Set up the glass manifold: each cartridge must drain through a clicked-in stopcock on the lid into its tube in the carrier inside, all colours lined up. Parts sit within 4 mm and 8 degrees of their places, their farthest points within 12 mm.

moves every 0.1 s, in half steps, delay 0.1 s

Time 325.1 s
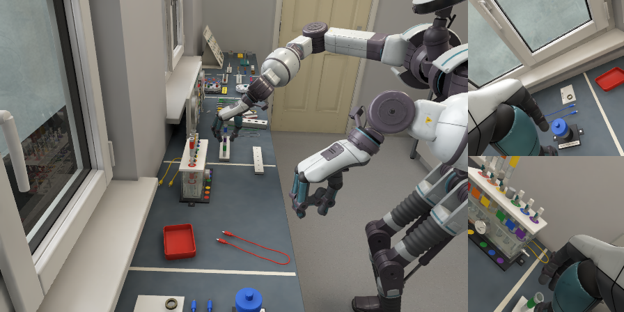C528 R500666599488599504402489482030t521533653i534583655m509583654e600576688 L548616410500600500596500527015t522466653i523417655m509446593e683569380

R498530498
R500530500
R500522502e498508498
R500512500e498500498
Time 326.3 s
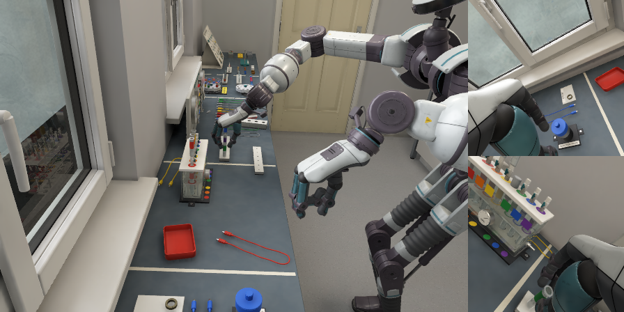C528 R500673599488599504402489481018t522539653i534577655m509578654e599580687 L548616410500600500596500527015t522466653i523417655m509446593e683569380

Rt500505500i500495500m500495500
Rt500505500i500494500m500495500
Rt500505500i500494500m500495500
Rt500500499i500500499m500495500
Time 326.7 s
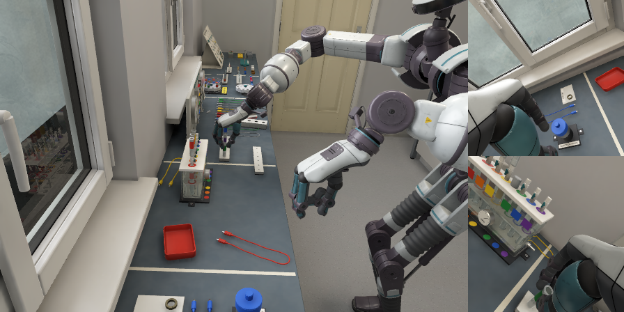C528 R500673599488599504402489481007t521544654i534571655m509571655e599580687 L548616410500600500596500527015t522466653i523417655m509446593e683569380

Rt500504499i499497499m500499500
R500502500t501510497i499495498m499498498
Rt501512497m499498498
Ri499494498m499497498
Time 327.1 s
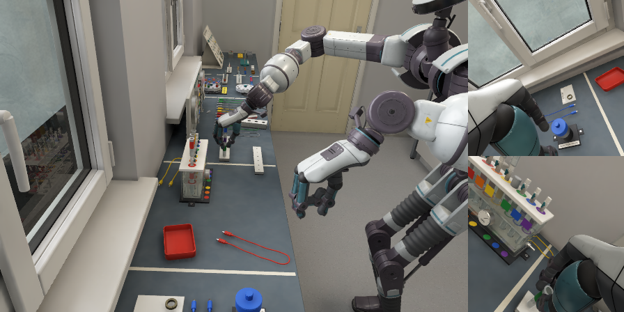C528 R500673599488599504402489481005t521545653i534570655m509570654e599580687 L548616410500600500596500527015t522466653i523417655m509446593e683569380

Rm500496498
hold
hold
R500482500t501510497m500495498
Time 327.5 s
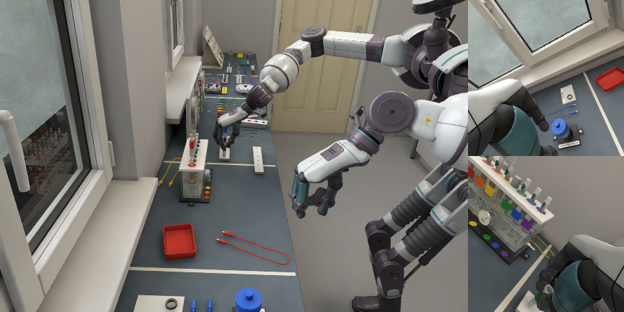C528 R500673599488599504402489481004t521546653i534570655m509570654e599580687 L548616410500600500596500527015t522466653i523417655m509446593e683569380

R498462496
R489438482t501511497i498494498e492464492
R483424467e481456481
R472414451t501510497i499494498e471452467
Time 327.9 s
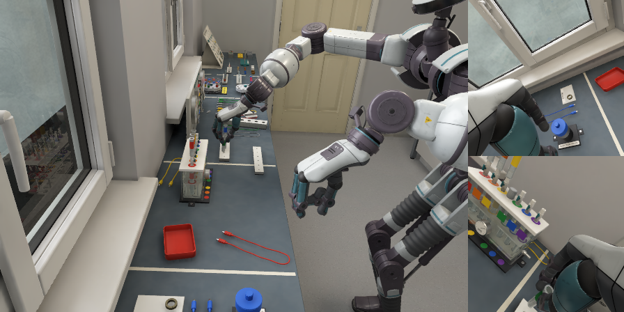C528 R499666598488599503402489481003t521546653i534570655m509570654e599576687 L548616410500600500596500527015t522466653i523417655m509446593e683569380

R466416441e466454459
R461414433500502500500e462454449
R461414431t501509497m499496498e462456445
R461416433e464458443
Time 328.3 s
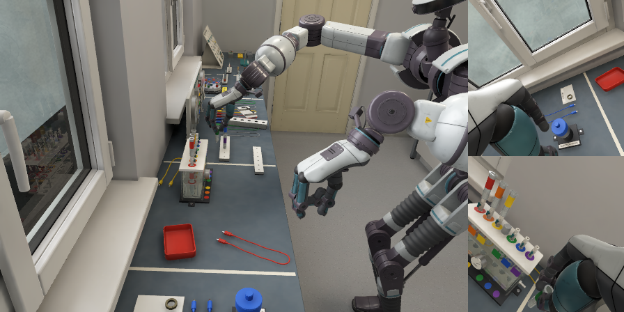C528 R491646584488599504402489482003t521546653i534569655m509570654e592566679 L548616410500600500596500527015t522466653i523417655m509446593e683569380

R461420431e464462439
R457426426e461462429
R455440422
R455454420
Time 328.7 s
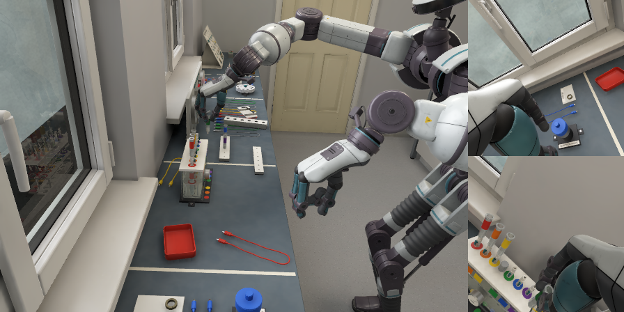C528 R483630569489599504402490482003t521546653i534569655m508570654e584558666 L548616410500600500596500527015t522466653i523417655m509446593e683569380

R457470426t501510497
R464488439i498494498m500495498e471498435
R472500455e478498447
R485512477t501512496i498493498
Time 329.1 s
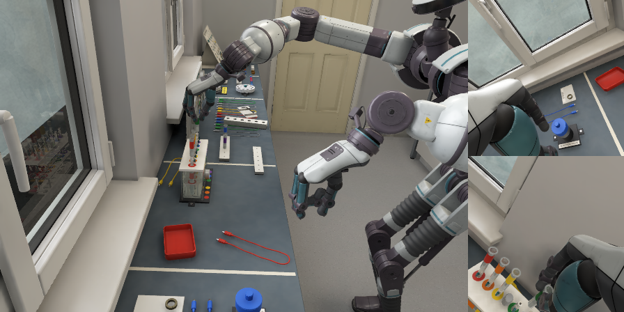C528 R475625556489599504402490482003t521547653i534569655m508570654e576556650 L548616410500600500596500527015t522466653i523417655m509446593e683569380

R496518492
R500514502
hold
hold
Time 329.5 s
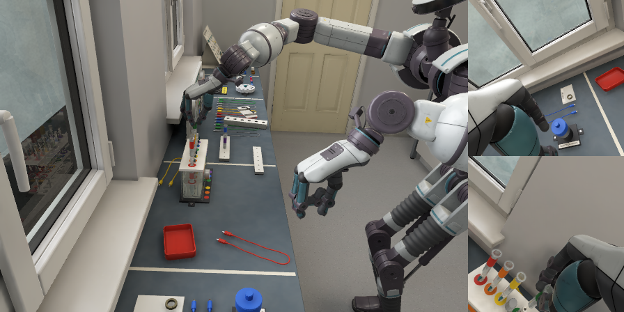C528 R473628553488599504402489482003t521547653i534569655m509570654e575557647 L548616410500600500596500527015t522466653i523417655m509446593e683569380

hold
R500504500498500498500
R500508500496500498500
R500512502496500498500
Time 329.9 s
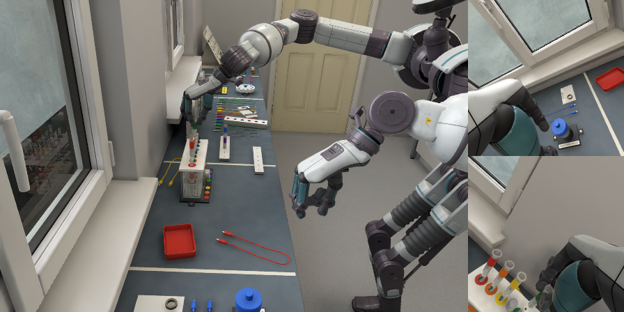C528 R473628553489599503402490482003t521547653i534569655m509570654e575558647 L548616410500600500596500527015t522466653i523417655m509446593e683569380

R500514502
R500514500
R500514500
R500516500
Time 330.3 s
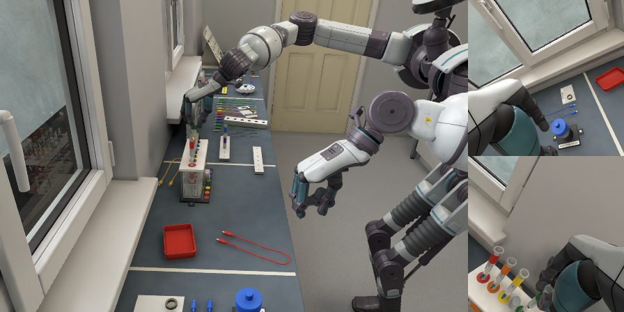C528 R473631553490599501402490482003t521547653i534569655m509570654e575560648 L548616410500600500596500527015t522466653i523417655m509446593e683569380

R500520500
R500526500
R500528502
R498526502
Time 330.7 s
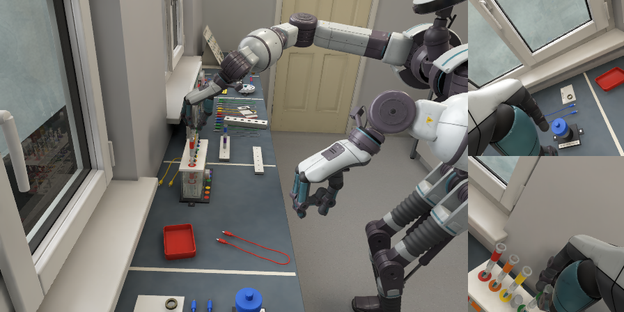C528 R473633553489599501402489482002t521547653i534569655m508570654e575562647 L549616410500600500596500527015t522466653i523417655m509446593e683569380

R498520500
hold
hold
R498512500e500496498
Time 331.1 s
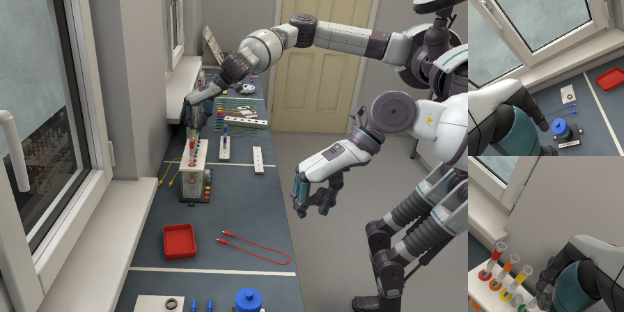C528 R473633553489599501402489482002t521548653i534569655m508570654e574562647 L549616410500600500596500527015t522466653i523417655m509446593e683569380

R498504500t501508498i499494498m500496499
R498504500t500503499i500498499m500499499
Rt500500499i500501500m500500499
Rt500499500m500501500
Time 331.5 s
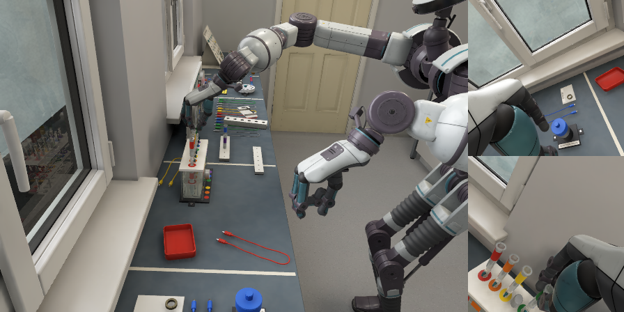C528 R473633553489599501402490482004t521546653i534570655m508571654e574561647 L548616410500600500596500527015t522466653i523417655m509446593e683569380

R500504500i499501500m500501500
Rt500499500i500501500m500501500
Rt500498500i500503500m500504500
Rt500493500i500509500m500509501
R500502500t500490500i500513499m501513501
Ri499509499m501508500
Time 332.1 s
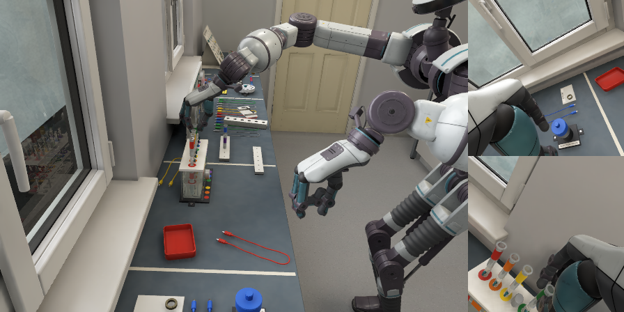C528 R473634553490599501402490482012t521543653i534574655m508575654e574561647 L548616410500600500596500527015t522466653i523417655m509446593e683569380

Ri500503500m500502500
Rm500498500
R500498500
R498484500i500499500
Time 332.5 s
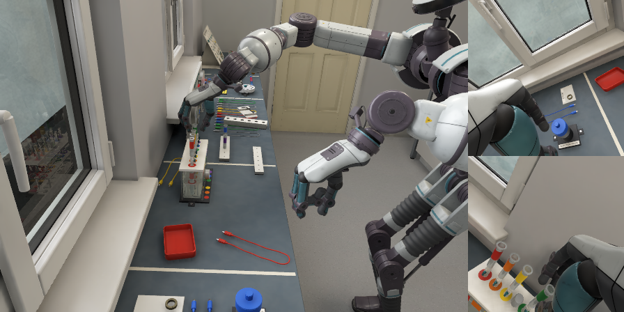C528 R473634553490599501402490482027t521535653i534582655m509582654e575561647 L548616410500600500596500527015t522466653i523417655m509446593e683569380

R496466500t501498500i500501500m500502500
R498444502500502500500
R502430510500504500500e506460504
R512426542500506500500e519454531
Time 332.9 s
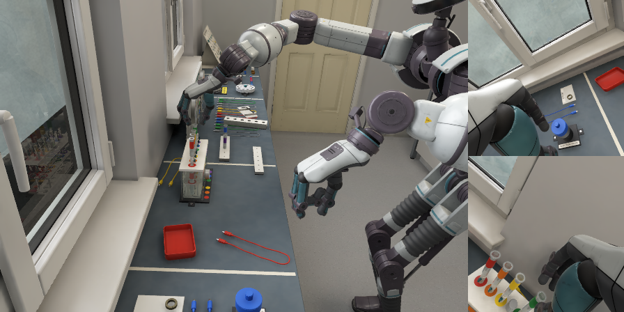C528 R473625553490599501402490483029t521533653i534583655m509583654e575559648 L548616410500600500596500527015t522466653i523417655m509446593e683569380

R523440577500508500500e535462565
R532474609500508500500e543482586
R535510627502508500500e550502596
R535534631502508498500e554512596
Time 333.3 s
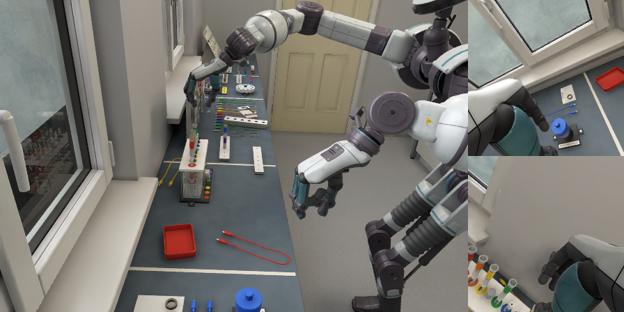C528 R478616571489599502401489488030t522533653i534583655m509583654e581551659 L548616410500600500596500527015t521466653i523417655m509446593e683569380

R535544627500508498500e558518594
R535544623500508498500e560520588
R537548623502508498500e561528584
R535548623502508500500e563528578
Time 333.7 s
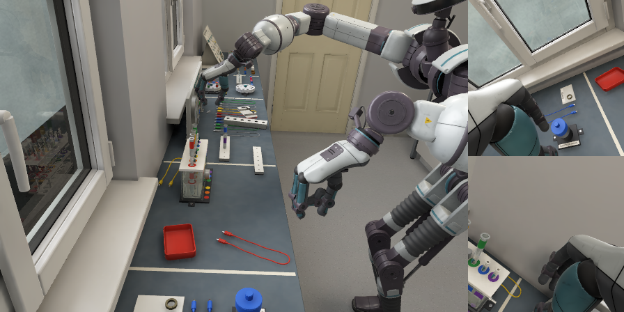C528 R485625597489599503401490494030t522533653i534583655m509583654e594555679 L548616410500600500596500527015t522466653i523417655m509446593e683569380

R535556621500508500500e565526571
R531568613500508500500e561528562
R530580605502508498500
R528590595502508498500
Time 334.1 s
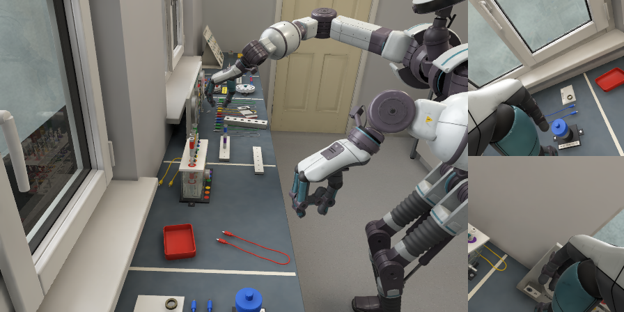C528 R492635619489599504401489499030t522533653i534583655m509583654e607560695 L548615410500600500596500527015t522466653i523417655m509446593e683568380

R523584585500508500500
R521576573500506500500e535532529
R519566563502506500500e527524521
R514554547e521520515
